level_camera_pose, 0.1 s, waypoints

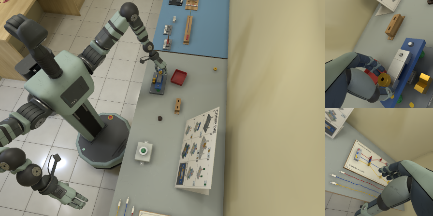R -345 854 62, 0 100 0, 83 0 -55, 81, tips 13 -10 103, 18 89 104, 3 90 105, -11 90 102. L -26 1138 852, -3 100 -1, -87 -2 50, 35, tips 13 -16 105, 20 -63 105, 5 -63 105, -8 -34 56. Base. Camera 1241, -1 89 45, 100 1 0
R414713266500600500583500445081t500500500i500500500m500500500r500500500 L493785463497600499413498550035t500500500i500500500m500500500r500500500 B500500500

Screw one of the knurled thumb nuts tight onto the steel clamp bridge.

R414714265500600500583500445081 L494785463498600498403498476035i501500500
